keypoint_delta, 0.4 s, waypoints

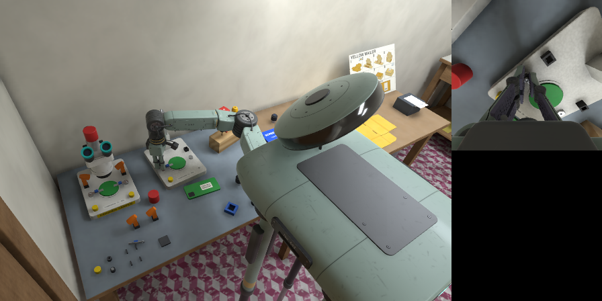R -228 980 914, 0 100 1, 10 -1 99, 8. Base. Camera 1036, 4 69 72, 100 -6 0

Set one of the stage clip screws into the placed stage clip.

R500501500502500505501500496 B500500500
